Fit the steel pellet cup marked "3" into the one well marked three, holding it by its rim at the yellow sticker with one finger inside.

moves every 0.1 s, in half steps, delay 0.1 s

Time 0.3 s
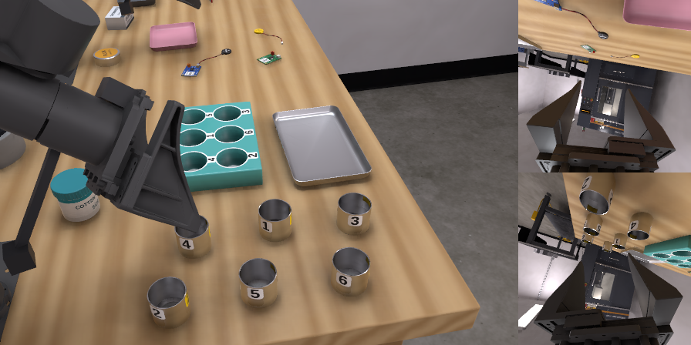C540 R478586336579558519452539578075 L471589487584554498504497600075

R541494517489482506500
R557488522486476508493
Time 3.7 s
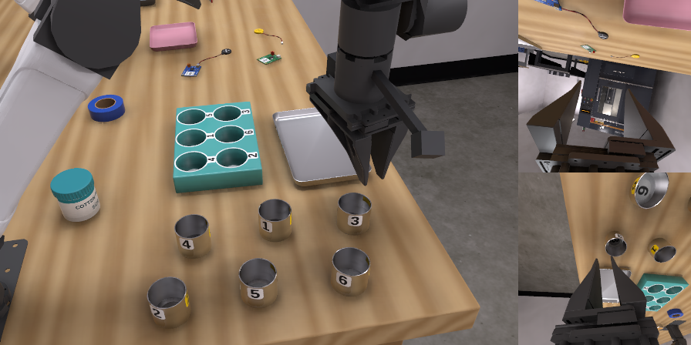C540 R530599358505599513408510462021 L471589487584554498504497600075

R498542492502502504500
R497538495
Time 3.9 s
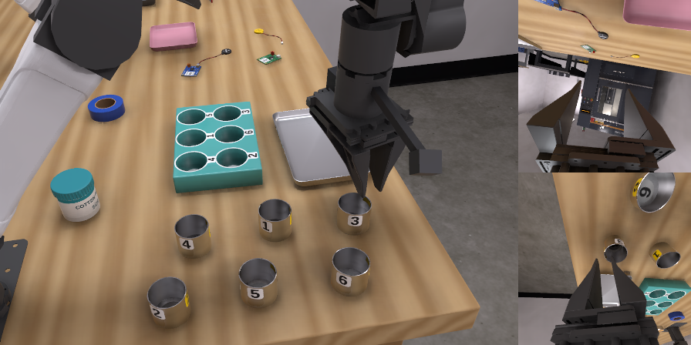C540 R530603357504599514408509462021 L471589487584554498505497600075

R498530496
R498524496499500503500
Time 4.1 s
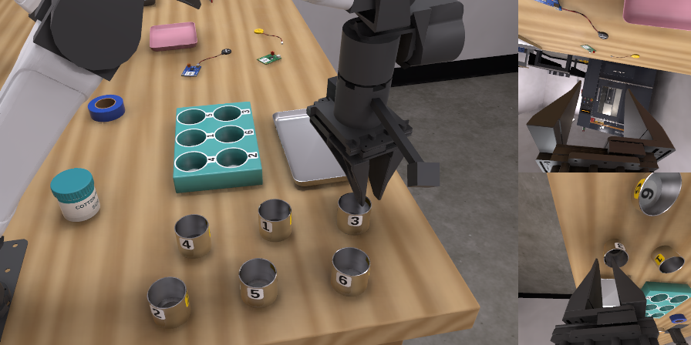C540 R530606357504599514408509463021 L471589487584554498504497600075

hold
hold
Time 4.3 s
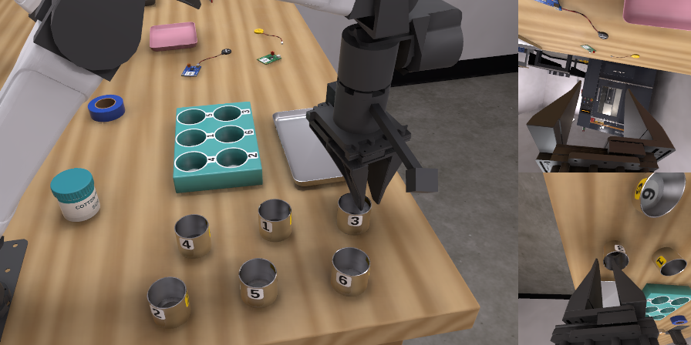C540 R530607357504599514408509463021 L471589487584554498504497600075

R499510498501500502479
hold
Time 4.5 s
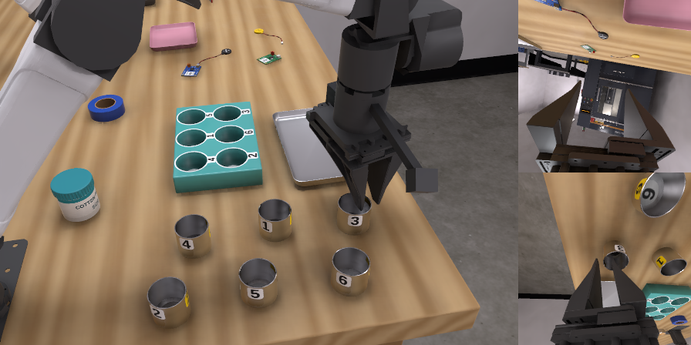C540 R530607357504599514408509463019 L471589487584554498504497600075

hold
hold
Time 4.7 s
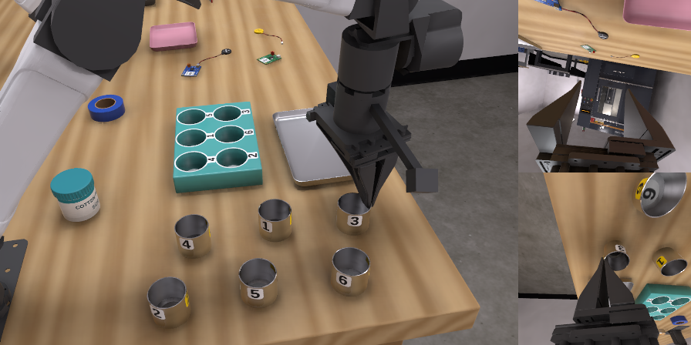C540 R530607357504599514408509463002 L471589487584554498504497600075

R499508498
R499488498500500500500
R502462499502500499500
R503434505
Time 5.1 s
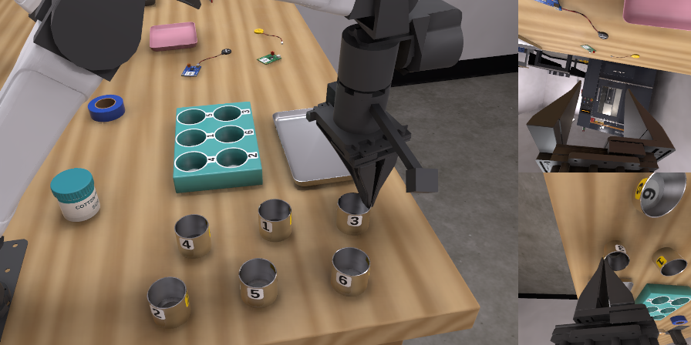C540 R530606357504599514408509463002 L471589487584554498504497600075

R500416516503500494500
R480426535503500494500
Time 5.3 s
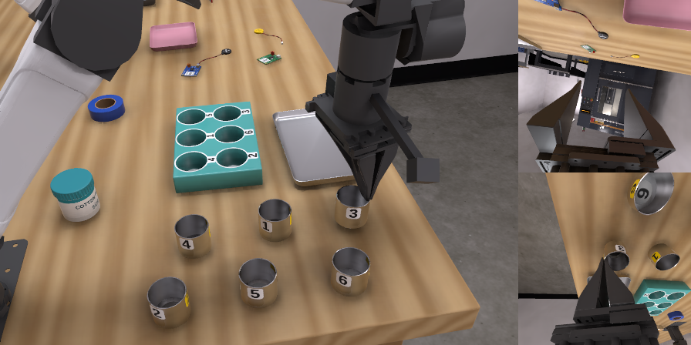C540 R529601357503599514408508462002 L471589487584554498504497600075

R456444562507500496500
R440460582509498495500
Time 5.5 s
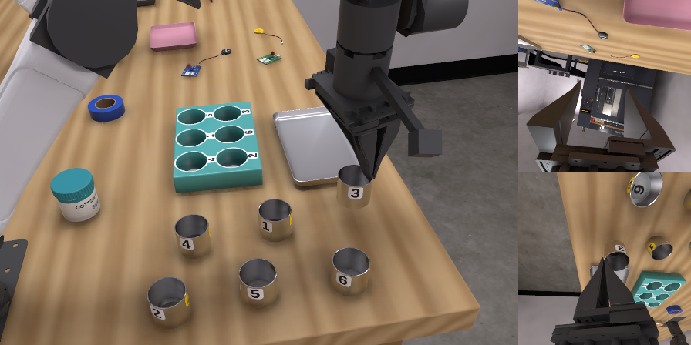C540 R528595360505599515408510463002 L471589487584554498505497600075

R433474588509498495500
R432484586508500494500
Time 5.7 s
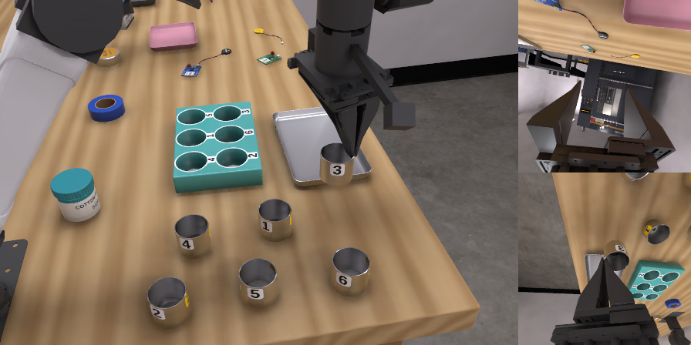C540 R523592368505598517408511463002 L471589487584554498505497600075

R436488584510500493500
R435488582510500493500
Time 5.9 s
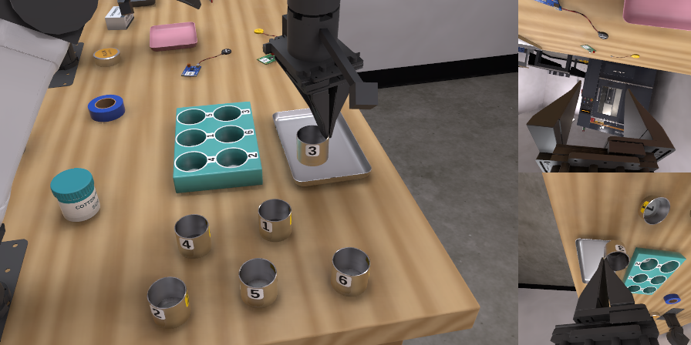C540 R516591376506598519408513463002 L471589487584554498504497600075

R437490581508500494500
R436490584508500494500
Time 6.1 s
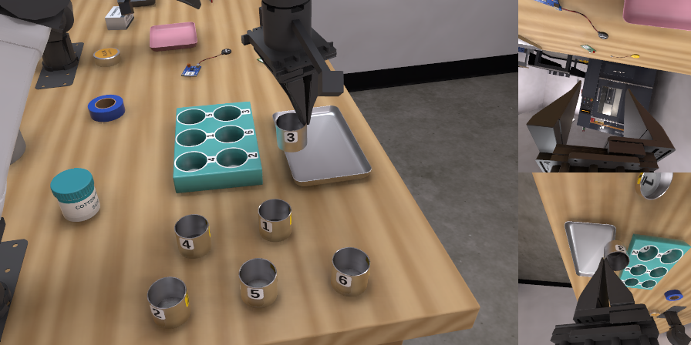C540 R510591385508597522408516463002 L471589487584554498504497600075

R437492586508500494500
R439498585507500496500
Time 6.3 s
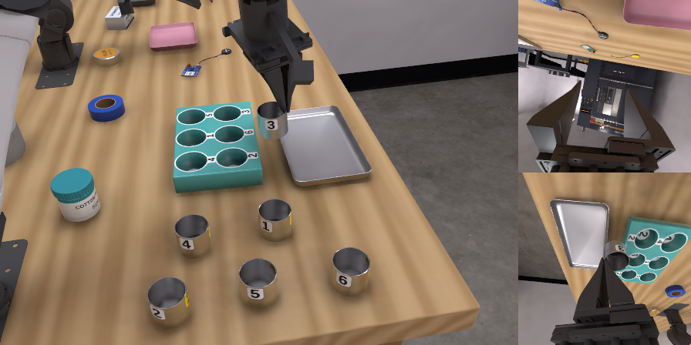C540 R503591393509597524409517463002 L471589487584554498505497600075

R440504582505500497500
R448504573505500497500
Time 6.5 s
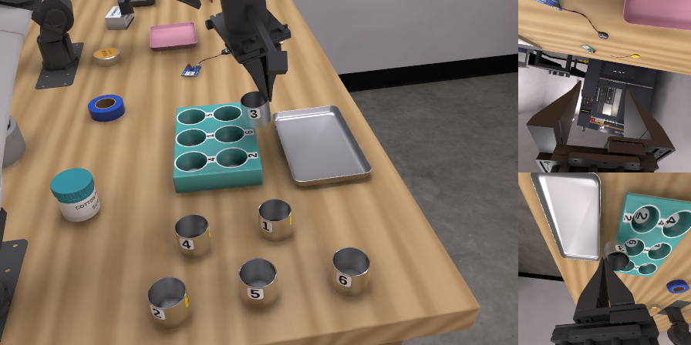C540 R497591402509596526409519464002 L471589487584554498504497600075

R461506564504500495500
R475508547
